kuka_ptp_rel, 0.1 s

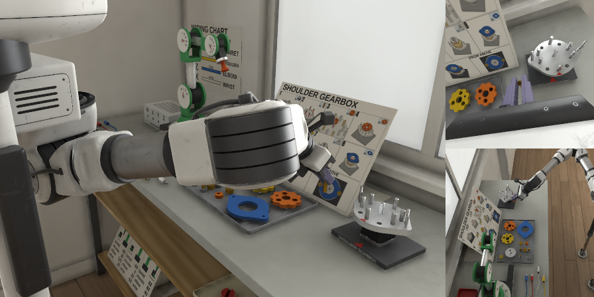R joints 83 107 -95 123 -120 55 70, 764 -190 144, 67 -18 -72, -25 -97 1, 9. Torso joints 580. Base. Camera -10 -605 538, 67 65 -36, 69 -72 0

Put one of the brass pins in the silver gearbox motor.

PTP_REL {A1 0.66, A2 -0.32, A3 -0.22, A4 -1.96, A5 0.21, A6 -0.14, A7 -0.78}
GRIP(0.0)
